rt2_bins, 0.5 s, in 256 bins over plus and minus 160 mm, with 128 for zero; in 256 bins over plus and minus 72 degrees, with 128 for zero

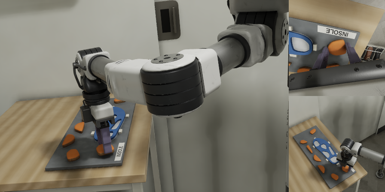R 590 200 40, 0 0 -100, -82 57 0, 46. Base. Camera -34 846 471, 56 -76 -33, -82 -56 -11

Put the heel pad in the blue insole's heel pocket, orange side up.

0 140 114 140 128 128 190 171 128 128 128
